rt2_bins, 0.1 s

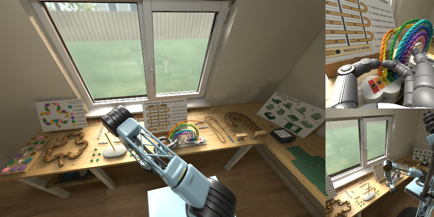R 573 45 79, 80 -60 -3, -60 -80 2, 2, tips 0 -10 159, 30 94 176, 0 15 161, -30 95 177. Base. Camera 22 188 906, 75 -14 -64, -19 -98 0

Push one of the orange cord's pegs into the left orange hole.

0 128 128 131 128 128 128 255 128 128 128 128 128 128 128 128 128 128 128 128 128 128 128
